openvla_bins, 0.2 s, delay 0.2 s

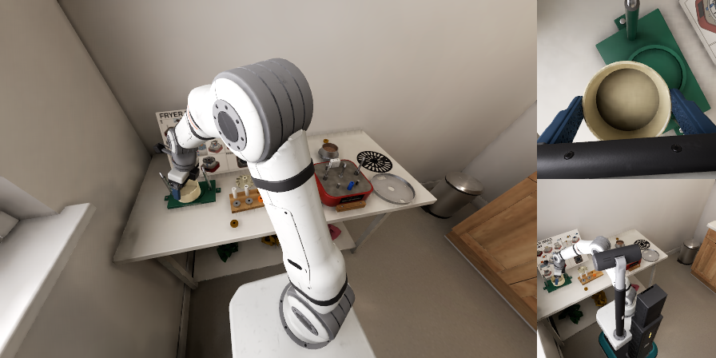R -311 27 667, -32 61 73, 22 -70 68, 93. Base. Head -14 46. Camera 608, 0 -70 -72

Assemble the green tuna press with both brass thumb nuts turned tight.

122 123 148 128 128 128 195 128 128 128 128 128
